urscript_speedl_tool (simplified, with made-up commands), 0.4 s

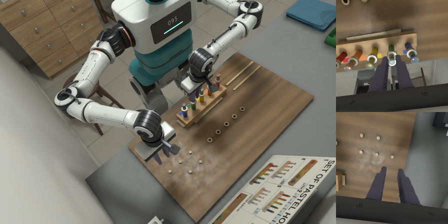R -128 795 302, 0 100 0, -74 0 -67, 28. L 1 812 571, -12 98 13, -74 0 -67, 18. Base. Camera 970, -11 84 53, 99 14 0

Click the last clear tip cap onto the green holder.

right: speedl(in_tool([0.000, 0.000, 0.000, 0.00, 0.00, 0.00]), a=5)
right: rq_move(200)
left: speedl(in_tool([-0.012, -0.001, 0.009, 0.00, 0.39, 0.00]), a=5)
left: rq_move(236)
set_base([0.000, 0.000, 0.000])
